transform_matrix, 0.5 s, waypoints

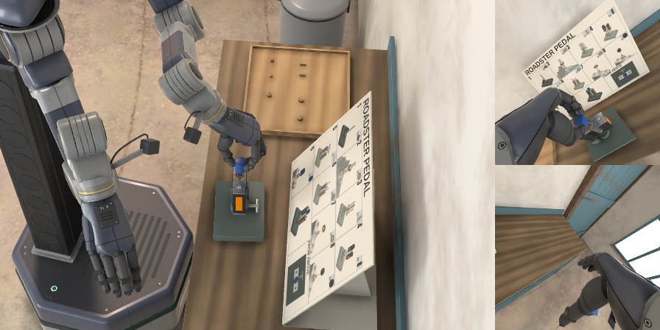R 341 -500 312, 0 0 -100, 57 -82 0, 96, tips 15 -12 123, 21 106 124, 4 106 125, -13 107 122, -28 104 102. L 456 -153 188, 1 -4 -100, -98 -20 0, 16, tips 15 -30 124, 25 -60 125, 5 -62 125, -10 -43 56, -22 -42 51. Base. Camera 715 -1166 1524, -14 60 -79, 97 25 1
right matrix: 0.818 0.575 -0.003 0.341 0.575 -0.818 0.002 -0.500 -0.001 -0.004 -1.000 0.312; gripper: 0.096; thumb: 0.015 -0.012 0.123; index: 0.021 0.106 0.124; middle: 0.004 0.106 0.125; ring: -0.013 0.107 0.122; little: -0.028 0.104 0.102
left matrix: 0.197 -0.980 0.009 0.456 -0.979 -0.198 -0.041 -0.153 0.042 0.000 -0.999 0.188; gripper: 0.016; thumb: 0.015 -0.030 0.124; index: 0.025 -0.060 0.125; middle: 0.005 -0.062 0.125; ring: -0.010 -0.043 0.056; little: -0.022 -0.042 0.051
base: 0.000 0.000 0.000

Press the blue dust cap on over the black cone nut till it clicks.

left matrix: 0.204 -0.979 0.031 0.454 -0.979 -0.204 -0.019 -0.154 0.025 -0.027 -0.999 0.183; gripper: 0.002; thumb: 0.019 -0.067 0.107; index: 0.020 -0.038 0.116; middle: 0.006 -0.044 0.116; ring: -0.010 -0.042 0.056; little: -0.021 -0.041 0.051
